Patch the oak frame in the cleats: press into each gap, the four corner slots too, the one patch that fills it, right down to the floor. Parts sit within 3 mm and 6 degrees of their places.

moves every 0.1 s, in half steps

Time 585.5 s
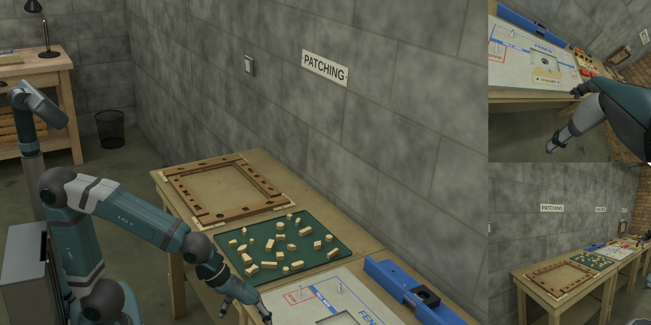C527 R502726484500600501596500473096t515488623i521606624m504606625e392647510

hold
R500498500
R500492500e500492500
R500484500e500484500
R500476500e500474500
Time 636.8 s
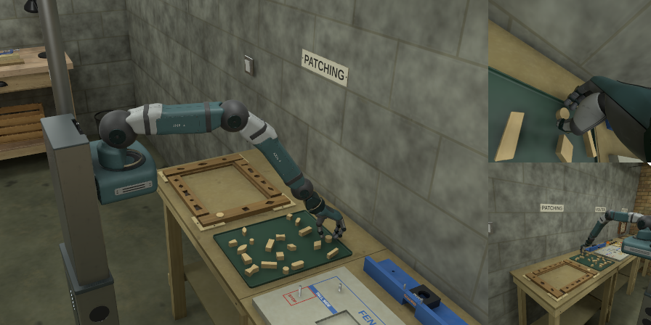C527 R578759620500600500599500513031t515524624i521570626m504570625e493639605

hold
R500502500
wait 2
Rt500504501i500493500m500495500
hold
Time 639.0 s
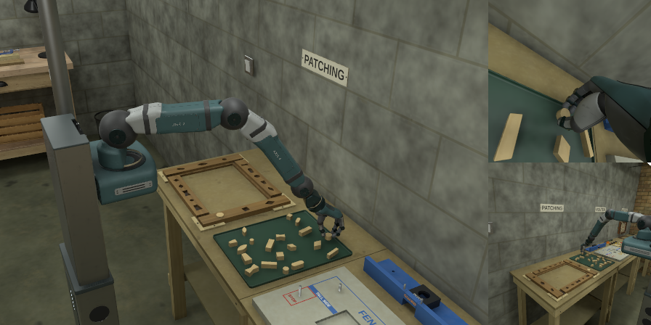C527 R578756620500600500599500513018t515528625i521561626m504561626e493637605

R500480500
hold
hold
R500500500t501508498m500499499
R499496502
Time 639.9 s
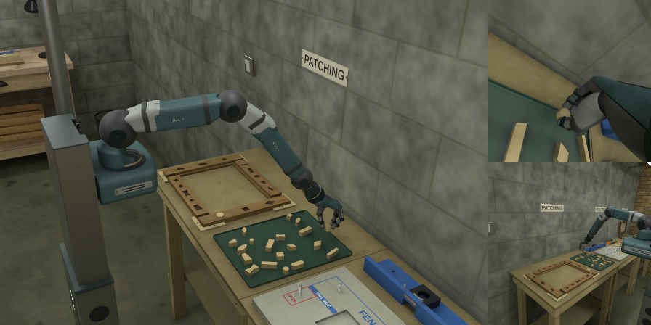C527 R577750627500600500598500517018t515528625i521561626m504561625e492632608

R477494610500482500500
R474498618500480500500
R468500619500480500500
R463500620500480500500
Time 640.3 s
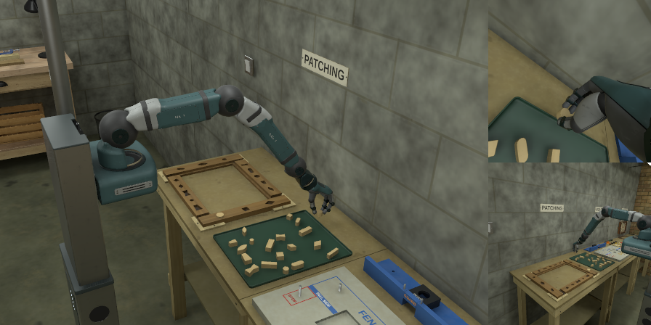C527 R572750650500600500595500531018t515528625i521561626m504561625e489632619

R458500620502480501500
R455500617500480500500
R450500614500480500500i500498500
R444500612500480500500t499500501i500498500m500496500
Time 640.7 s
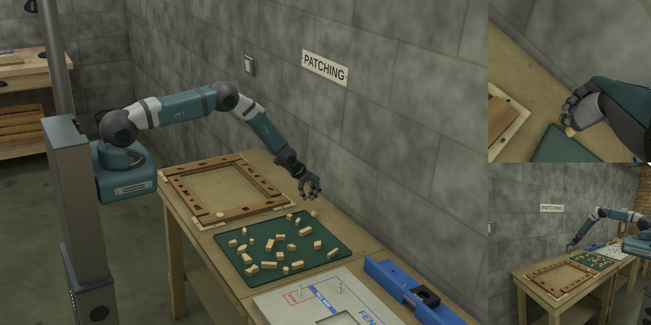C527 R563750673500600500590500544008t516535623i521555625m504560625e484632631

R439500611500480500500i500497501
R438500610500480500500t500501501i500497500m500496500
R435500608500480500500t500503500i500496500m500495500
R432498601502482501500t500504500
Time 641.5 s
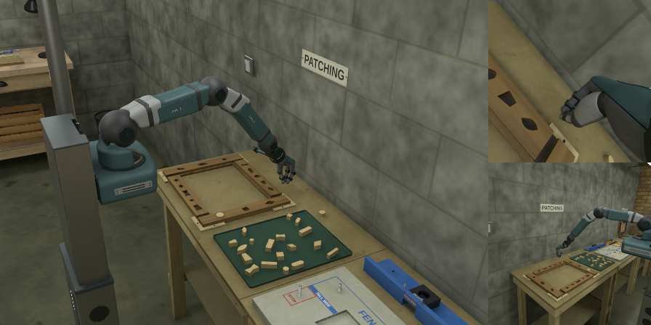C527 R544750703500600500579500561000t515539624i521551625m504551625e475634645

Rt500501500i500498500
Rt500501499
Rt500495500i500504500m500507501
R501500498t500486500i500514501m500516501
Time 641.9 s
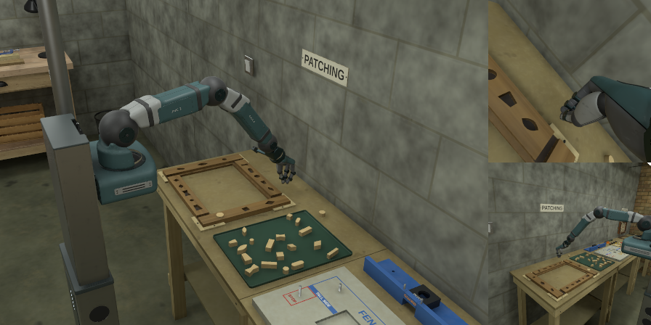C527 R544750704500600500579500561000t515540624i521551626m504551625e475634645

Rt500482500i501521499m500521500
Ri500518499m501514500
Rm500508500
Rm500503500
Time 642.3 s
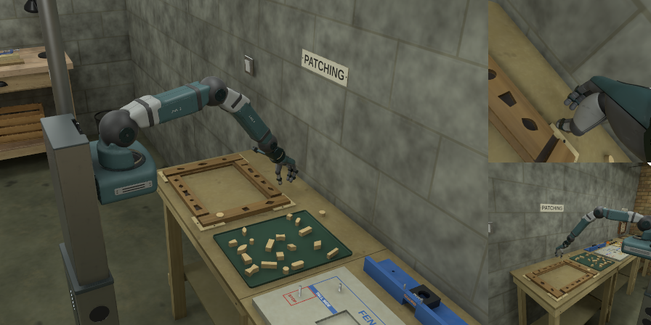C527 R544750704500600500579500561034t515522624i521571626m504571626e475634645

hold
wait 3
R500498500
R501492498
R500472497500500500500
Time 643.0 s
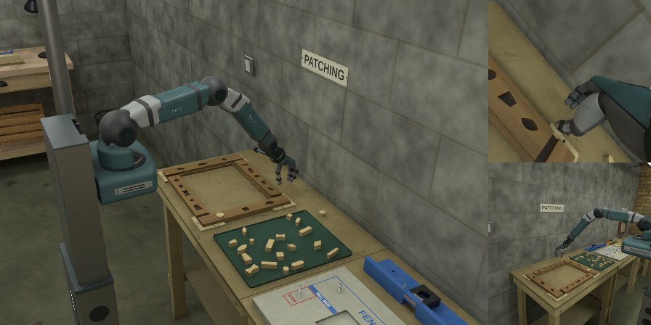C527 R544749704500600500579500561036t515521624i521572626m504573626e475633645

R499456494
R499454494
R500466497
R500482500
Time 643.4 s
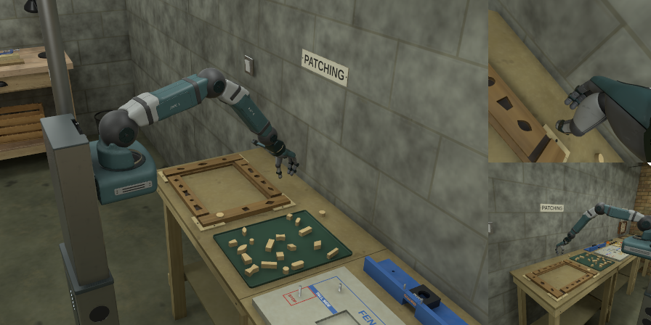C527 R544741703500600500579500561036t515521624i521572626m504573626e474626644

hold
R500498500
hold
hold
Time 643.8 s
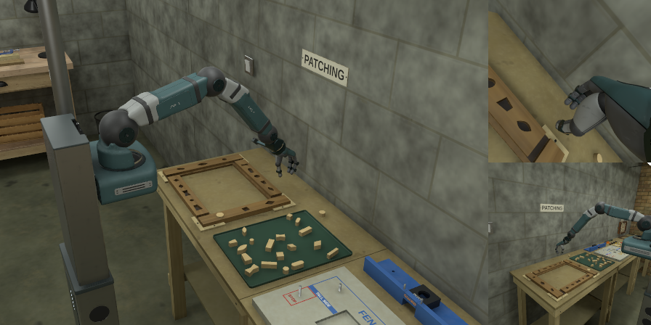C527 R544740703500600500579500561036t515521624i521572626m504573626e474625644

hold
hold
R500480500
R501456498
R504430488501506506500
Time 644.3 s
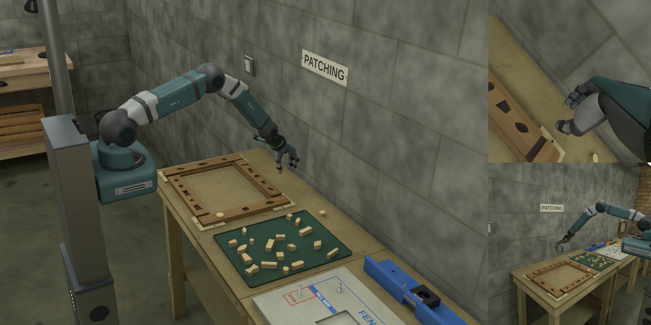C527 R544734703500600500579500561036t515521624i521572626m504573626e474622643

R505420472498514513500
R508436450497526525500
R510462434497538532500
R511486425498544535500
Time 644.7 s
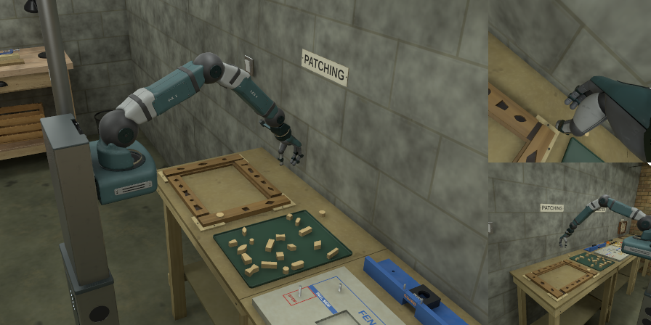C527 R545723692482598501589516543036t515521624i521572626m504573626e473612638

R510496426497542532500
R507500441497532525500
R503500461499522516500
R501502481
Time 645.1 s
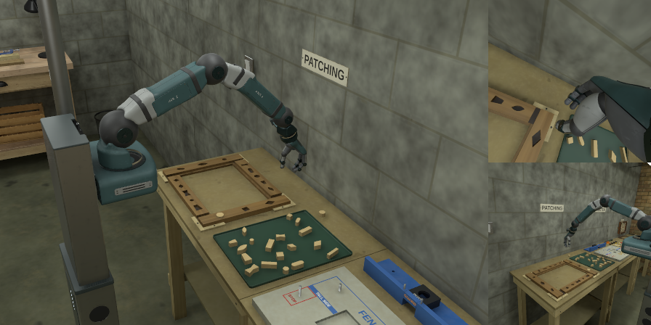C527 R545723682468595505592530523036t515521624i521572626m504573626e476611633

hold
R502500497500500500500
hold
hold
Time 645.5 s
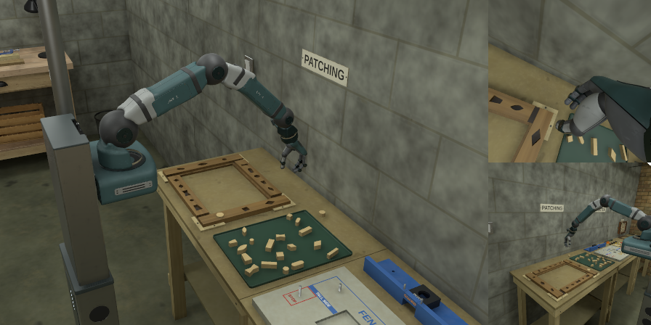C527 R546723681468594505593530523036t515521624i521572626m504573626e476611633

hold
R500482500
R500462500
R500434493
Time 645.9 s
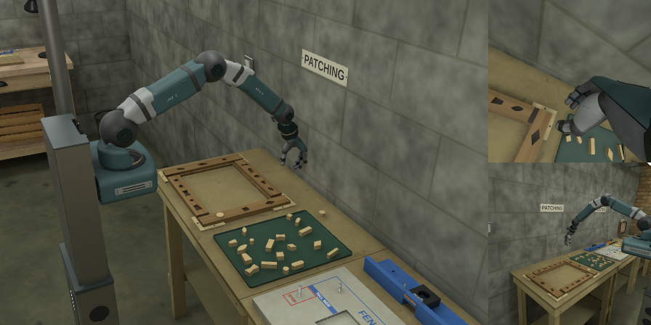C527 R546718681468595505593530523036t515521624i521572626m504573626e475609632

R500420478499504502500
R504420449500508500500
R501438418500514500500
R499464392500518500500
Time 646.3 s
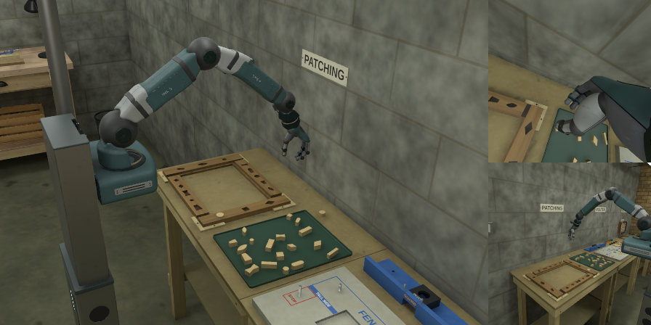C527 R546704672468595507594530518036t515521624i521572626m504573626e471597626

R496486380499520502500
R492500375499520502500
R488502377499520502500
R481500380499520502500
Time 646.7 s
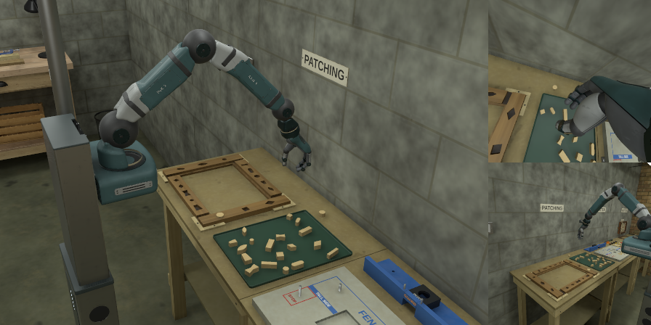C527 R544703645469594512595531502036t515521624i521572626m504573626e469589614

R477500382500520500500
R471500385500520500500
R468500388499520502500
R463500392499520502500
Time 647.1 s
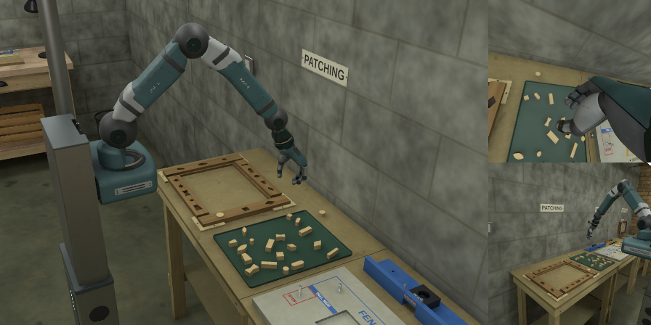C527 R539703625471594516595531490036t515521624i521572626m504573626e465582604

R459500394500520500500
R453500396500520500500
R451500402499520502500
R447500407499520502500
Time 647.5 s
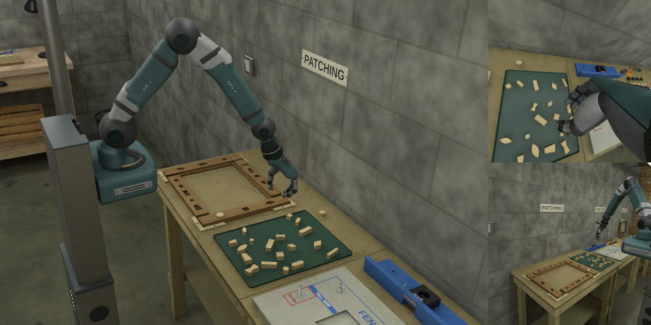C527 R529703602474594520592531474036t515521624i521572626m504573626e459577595

R445500411500520500500
R440500414500520500500
R438500418499522502500
R436500424499520502500
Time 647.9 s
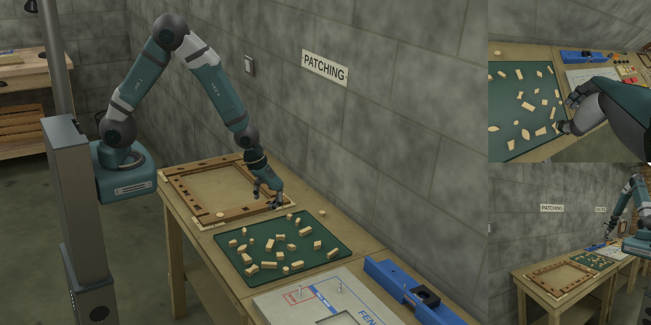C527 R517703586478594524587531461036t515521624i521572626m504573626e453573588

R439500433499518502500
R454500451500514500500
R468500468500510500500
R485500483
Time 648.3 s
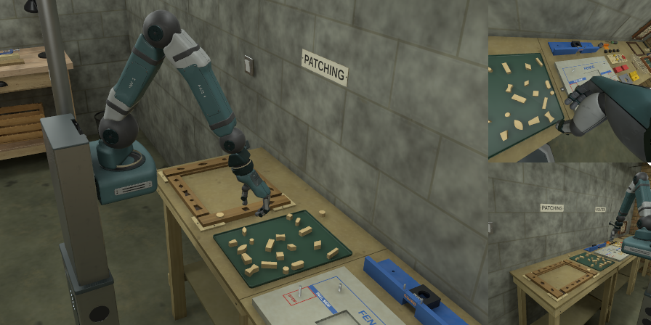C527 R508703577480594526583531453036t515521624i521572626m504573626e447570585

R496500492
hold
hold
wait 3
R508480510499494502500
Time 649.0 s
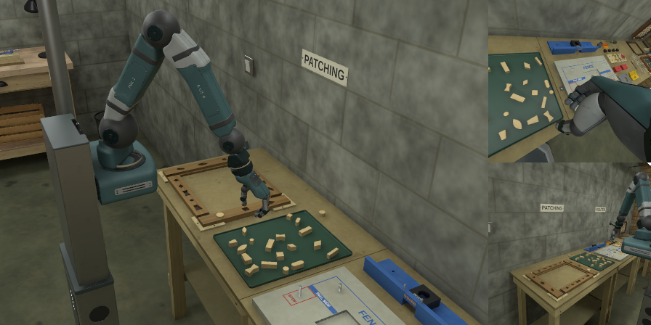C527 R508703577480594526583531453036t515521624i521572626m504573626e447570584

R518464523499486504500
R534460546497474508500
R545472565496464509500
R552486580495458511500
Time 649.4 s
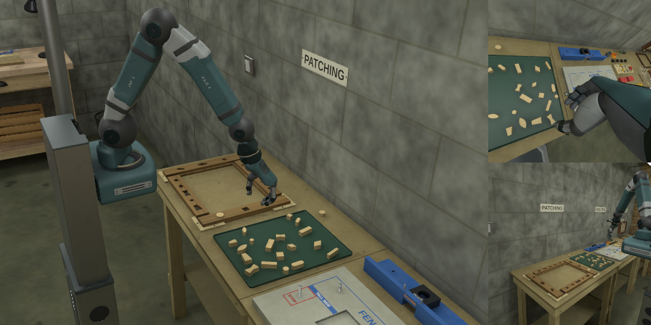C527 R513696585471594520588534467036t515521624i521572626m504573626e446569588

R552496587495456511500
R549500595495454511500
R544500601495454511500
R537500604496454509500
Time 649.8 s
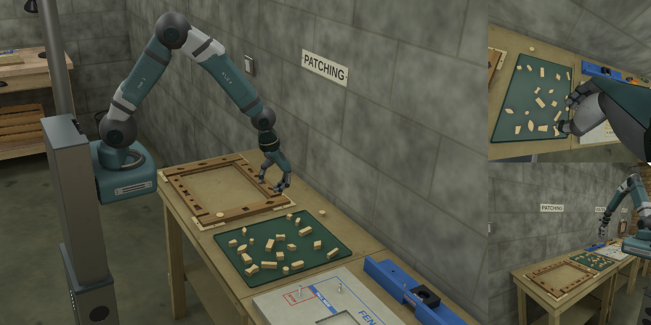C527 R523695602460591505591541495036t515521624i521572626m504573626e455574595

R533500606495454507500
R529500608495454507500
R523502611495456507500
R519502613495456507500
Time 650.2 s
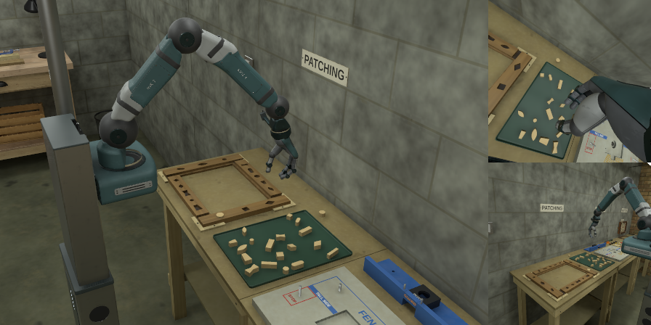C527 R528695620456589490587545519036t515521624i521572626m504573626e461579605

R512500616495456507500
R507500617495456504500
R503500619495454504500
R497502620495454504500
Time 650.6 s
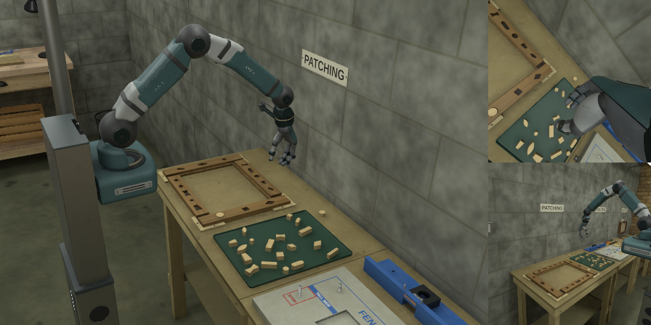C527 R531695646459586470572550547036t515521624i521572626m504573626e465586617

R490502620495456504500
R483502619496456502500
R477500620496456502500
R471500621496454502500
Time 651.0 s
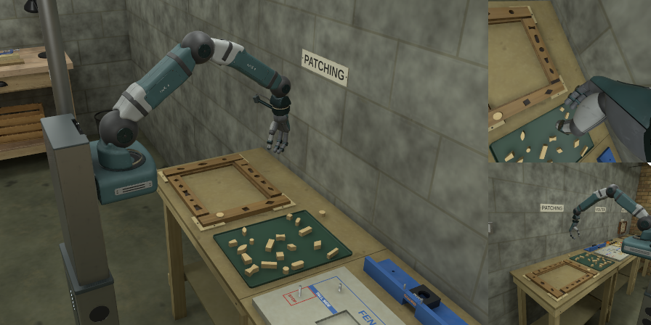C527 R529696667467584457555554564036t515521624i521572626m504573626e466594630

R469500622497454500500
R463500620497456500500
R454500619497456500500
R447502619497456500500
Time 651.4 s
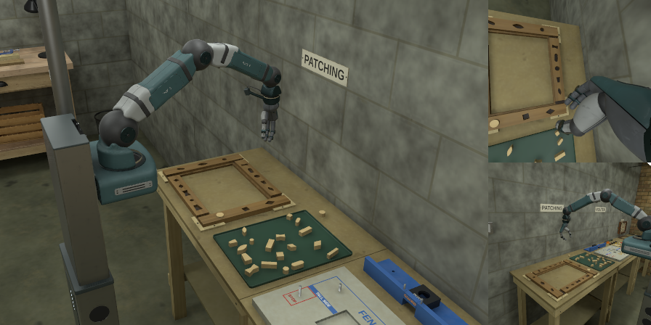C527 R522695692482583447531556577036t515521624i521572626m504573626e464604643

R442502618498454499500
R437500615498456499500
R438500603500460500500
R451500578500470500500
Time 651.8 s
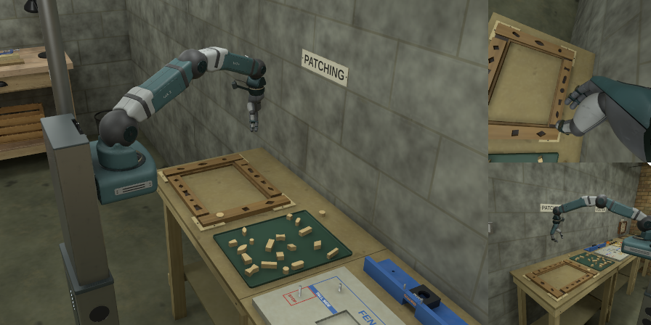C527 R509695718502582443503557582036t515521624i521572626m504573626e458615656

R466500549501480498500
R484500523501490498500
hold
hold
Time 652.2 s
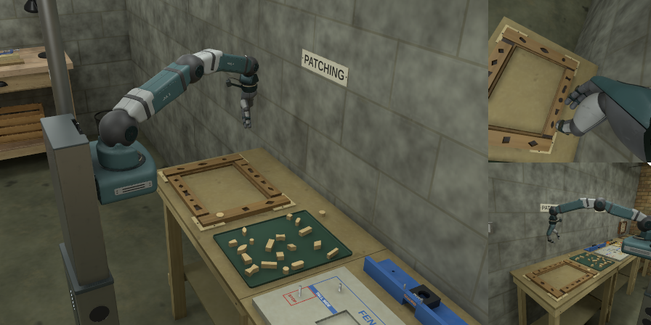C527 R505695725508582444495557582036t515521624i521572626m504573626e456619659

hold
hold
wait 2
R513508495500506500500t500501500i500499500m500499500
R530518485504514498500
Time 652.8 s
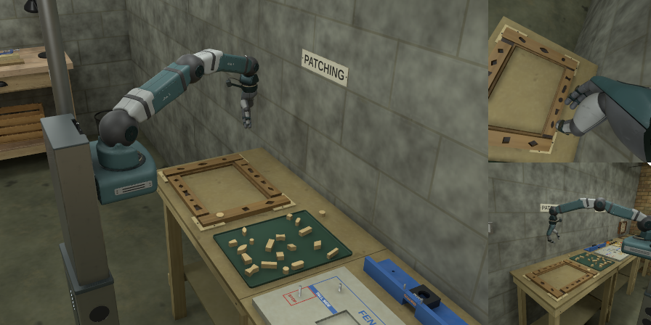C527 R505696725507582444496557582036t515521624i521572626m504573626e456619659

R557538471508524496500
R579548460512534494500
R591560449513540492500
R595560444513540492500
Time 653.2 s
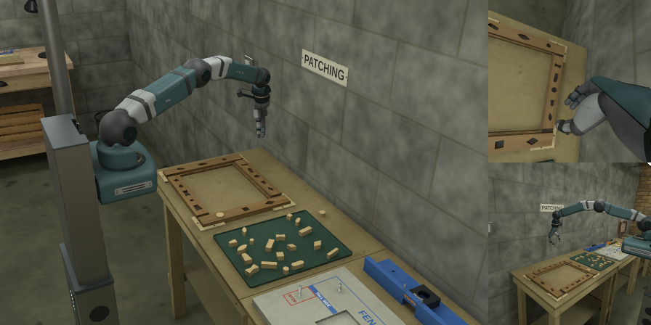C527 R518704719500585448514552585035t515522624i521571626m504572625e463622655

R594562439514540490500
R593562436517542490500
R592562430518542488500
R590562426518542488500
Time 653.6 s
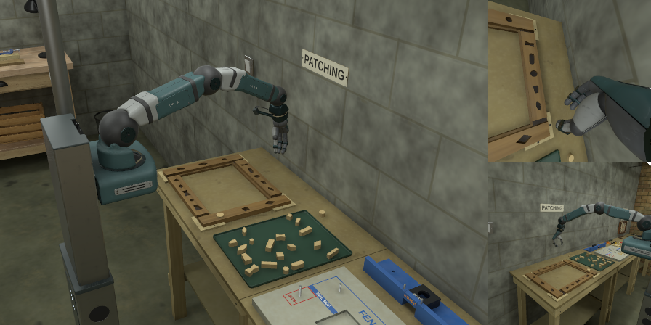C527 R539719705490591460545540580035t515522624i521571626m504572625e472626647

R587562424518540488500
R585562420518540488500
R583562416519540487500
R579562414520540485500
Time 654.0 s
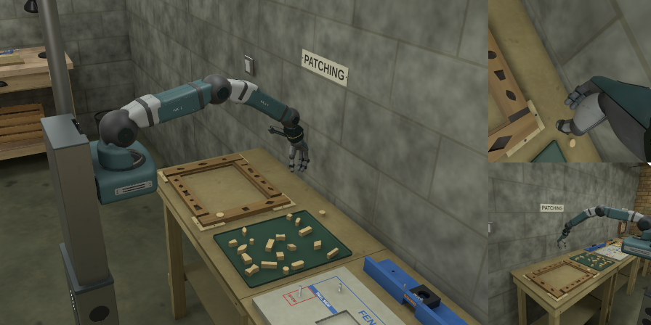C527 R556731690488596475569526567035t515522624i521571626m504572625e479631639

R576564409520540485500
R572564407520538485500
R569562404520538485500
R563558410519534484500
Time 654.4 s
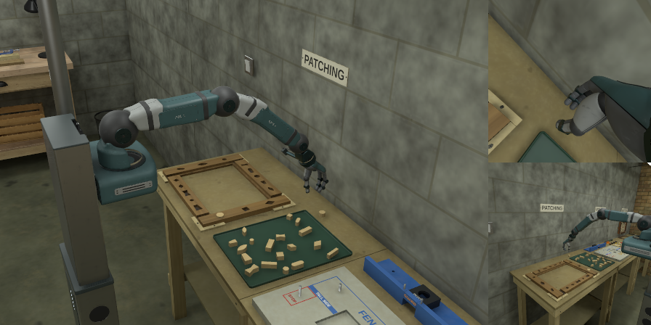C527 R571745672493599492588510547035t515522624i521571626m504572625e486638629

R547544428514526488500
R531528451508516491500
R514512476505508493500
R504506491
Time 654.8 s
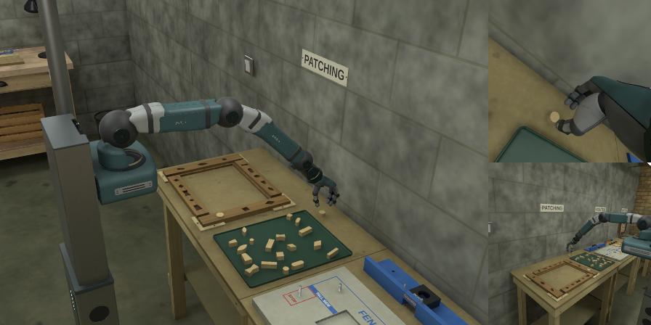C527 R578751662499600499593501536035t515522624i521571626m504572625e489643624

R501500498
R501500498500500500500
hold
hold
hold
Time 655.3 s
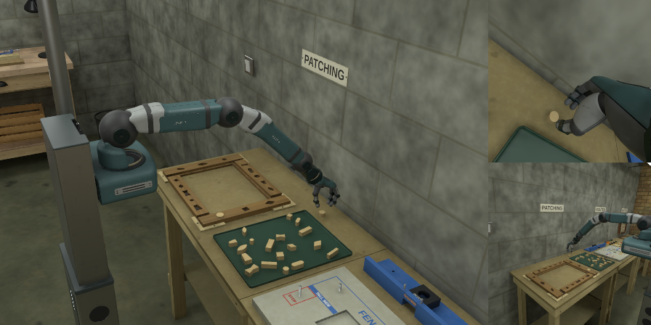C527 R579751661500600500594500535035t515522624i521571626m504572625e489644623

R497504505
R494512508500498500500
R495522507
R498530503
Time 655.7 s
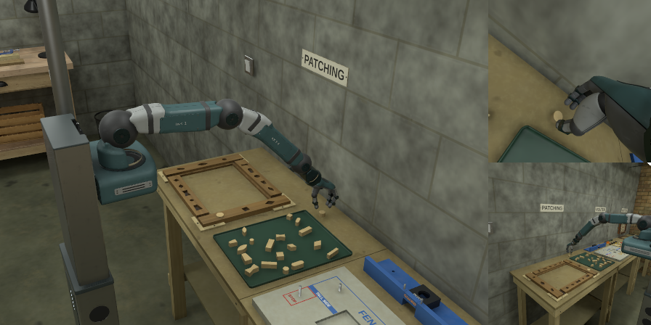C527 R578754662500600500593500536035t515522624i521571626m504572625e488645624

R500534500
R500534500
R500526500
R500516500
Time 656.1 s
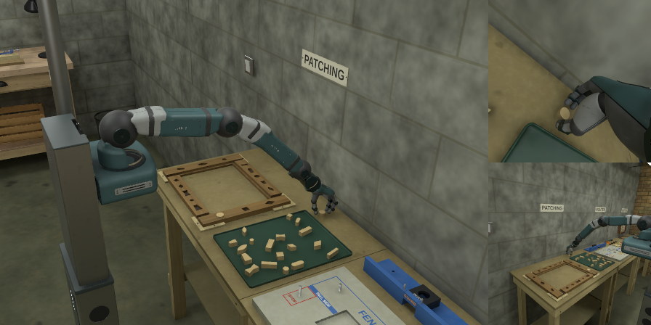C527 R578760663500600500593500536035t515522624i521571626m504572625e488652624

R500508500
hold
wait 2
Rt500505500i500494500m500495500
hold
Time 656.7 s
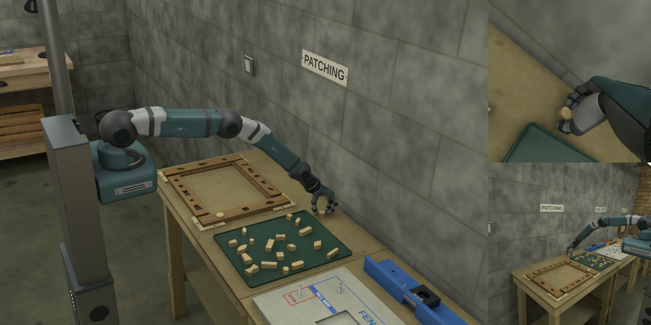C527 R578761663500600500593500536034t515522624i521571626m504572625e488653624

Ri500493500m500494500
Rt500504500i500493500m500494500
Rt500504500i500493500m500494500
Rt500504500m500494500
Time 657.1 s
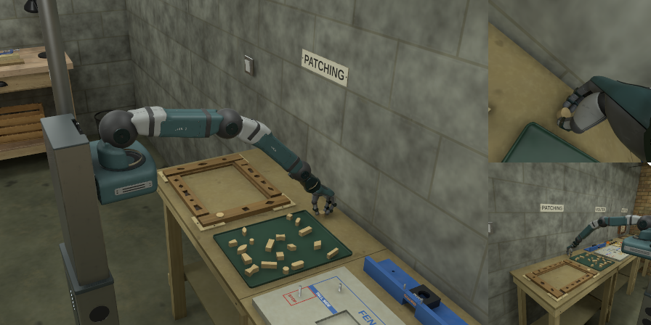C527 R578761663500600500593500536021t515527624i521563626m504563626e488653624

Rt500499500i500499499m500494500
R500500500t500502500i500495499m500499500
Rt501507498i500493498m500499499
Ri500494499
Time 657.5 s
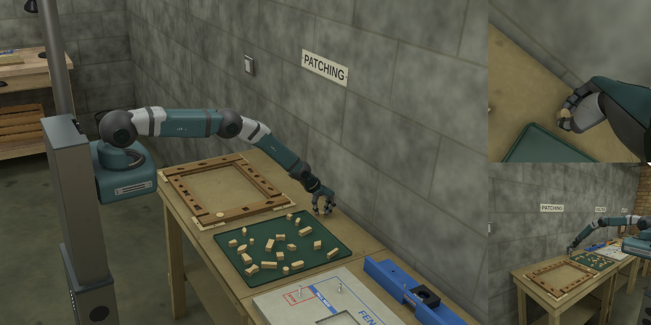C527 R578761663500600500593500536020t515526625i521561626m504560626e488653624

hold
hold
hold
hold
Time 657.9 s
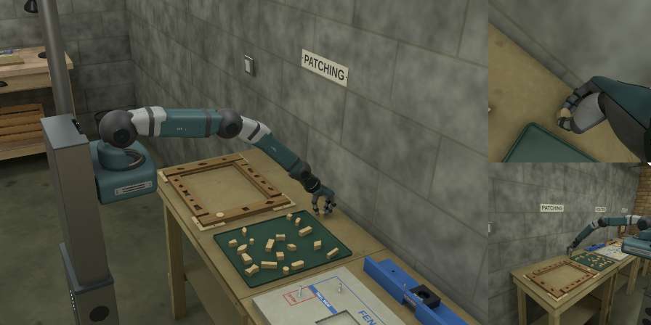C527 R578761663500600500593500536019t515527624i522561626m504561626e488653624

R500492500
R500484500
R500474500i499494498
R500470500
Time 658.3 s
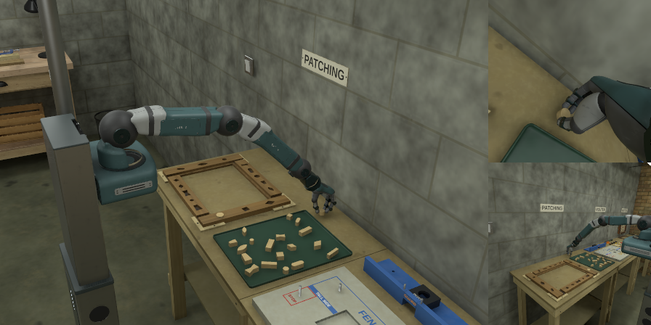C527 R578759663500600500593500536019t515527624i522561626m504561626e488650624

R500478500
hold
hold
hold
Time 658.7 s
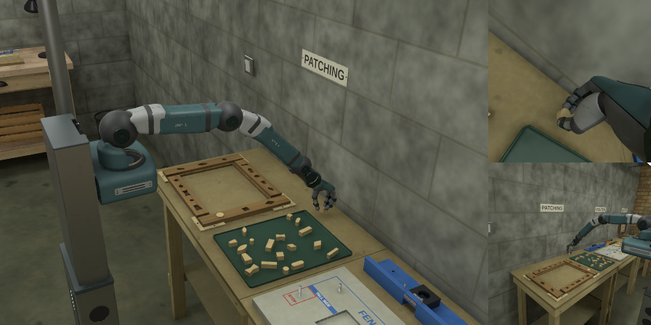C527 R578756663500600500593500536019t515527624i521561626m504561626e488647624

R494484513500498500500
R484468530500494500500
R468466560500490500500
R452480586500486503500
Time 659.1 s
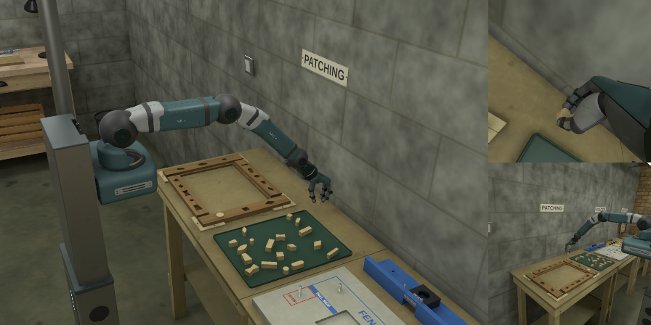C527 R575751669500600500592500539019t515527624i521561626m504561626e487642627

R441492603500482503500
R433496607500482500500
R428500603500482500500
R424500603502482501500
